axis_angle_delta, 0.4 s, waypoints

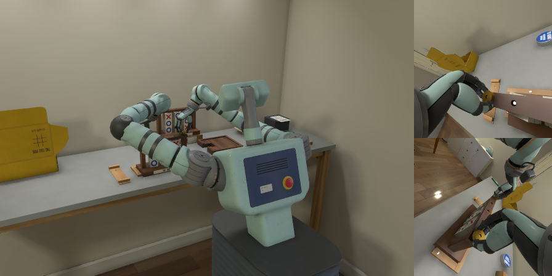R 604 63 971, 0 0 -100, 1 100 0, 19, tips 12 24 104, 18 55 104, 3 56 105. L 598 276 971, -1 0 -100, -66 -75 0, 19, tips 13 -24 104, 18 -56 105, 3 -54 104. Base. Camera -873 755 1526, 82 -46 -34, -48 -88 2

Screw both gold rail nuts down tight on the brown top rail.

right position: 0.1 0.2 0.0; rotation: 0.00 0.00 -1.00 33.9; gripper: 0.5; thumb: 0.1 1.0 -0.3; index: -0.1 -0.6 -0.2; middle: 0.0 -0.3 -0.1
left position: 0.0 0.0 -0.1; rotation: 0.00 0.00 -1.00 33.8; gripper: 0.4; thumb: 0.1 -1.0 -0.3; index: 0.0 0.8 -0.2; middle: 0.0 0.1 0.0
base: 0.0 0.0 0.0
